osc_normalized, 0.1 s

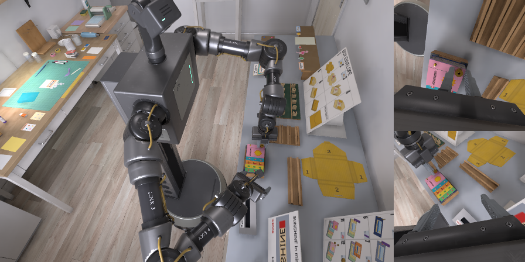R 442 -207 168, 34 62 -71, 87 -49 -1, 98. L 460 38 74, 1 0 -100, 99 10 1, 25. Base. Camera 397 -610 1018, -24 57 -79, 96 24 -12

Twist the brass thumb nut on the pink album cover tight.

[0.000, 0.000, 0.000, 0.000, 0.000, 0.000, -0.78, 0.003, -0.002, -0.001, -0.014, -0.001, 0.329, 0.55, 0.000, 0.000, 0.000]
